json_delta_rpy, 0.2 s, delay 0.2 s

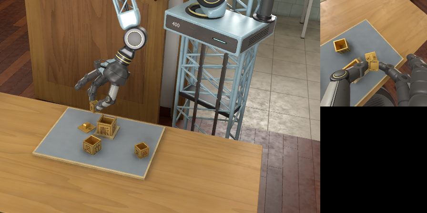R 582 -97 111, 50 -22 -84, -32 -95 6, 22, tips 0 -24 175, 30 98 175, 0 21 178, -30 98 175. Camera 1535 868 1005, -68 -48 -55, -62 78 7

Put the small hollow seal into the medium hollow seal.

{"arm": {"position": {"x": -2.6, "y": 43.8, "z": 2.9}, "rotation": {"roll": 0.0, "pitch": 0.2, "yaw": 0.6}, "grip": 0.04, "index": {"index_x": 0.0, "index_y": -0.9, "index_z": 0.3}, "ring": {"ring_x": 0.0, "ring_y": -0.9, "ring_z": 0.5}}}
